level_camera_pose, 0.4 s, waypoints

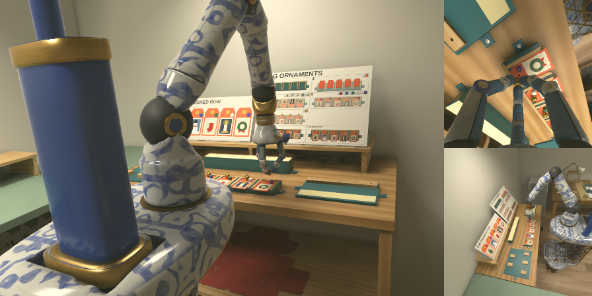R 123 333 1008, 1 100 -1, -100 1 -2, 10, tips 0 -15 147, 10 6 147, -10 6 146. Base. Camera 1248, -2 24 97, 100 9 0
R531583502501600499400501498010t500500500i500500500m500500500 B500500500

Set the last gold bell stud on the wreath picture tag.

R529583503501600499400501495000t500506497i492494495m506497497
